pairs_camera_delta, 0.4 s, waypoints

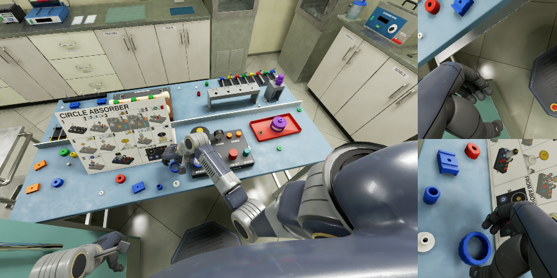R -158 117 756, 0 55 83, -98 -18 12, 58, tips 15 11 125, 24 83 126, 7 83 125, -10 40 66, -22 40 59. L -279 382 520, 15 86 49, 28 44 -85, 40, tips 15 -19 124, 21 -74 125, 4 -74 126, -12 -75 122, -27 -77 109. Base. Head -18 56. Camera 738, 0 -55 -83

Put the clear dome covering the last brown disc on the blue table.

R: position x=+61 y=-52 z=-68 rotation rx=+0.1 ry=+8.6 rz=+13.1 grip=-8 thumb thumb_x=+0 thumb_y=+4 thumb_z=+0 index index_x=-1 index_y=-5 index_z=+0 middle middle_x=+0 middle_y=-5 middle_z=+0 ring ring_x=+0 ring_y=+0 ring_z=+0 little little_x=+0 little_y=+0 little_z=+0 | L: position x=+0 y=+0 z=+0 rotation rx=-0.1 ry=+0.0 rz=+0.0 grip=+1 thumb thumb_x=+0 thumb_y=+1 thumb_z=+0 index index_x=+0 index_y=+1 index_z=+0 middle middle_x=+0 middle_y=+0 middle_z=+0 ring ring_x=+0 ring_y=+0 ring_z=+0 little little_x=+0 little_y=+0 little_z=+0 | base forward=+0 left=+0 turn_left=+0.0
